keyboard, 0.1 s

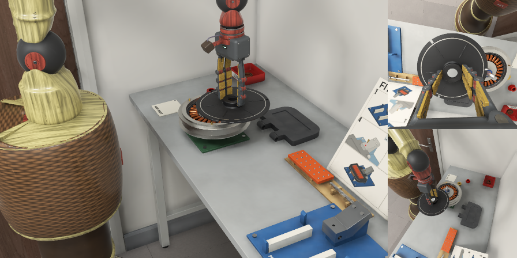R 77 644 1210, 0 100 -1, -58 1 81, 55. Base. Camera 874, -3 53 85, 100 5 0

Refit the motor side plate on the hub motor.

> a7 w22 q2 x9
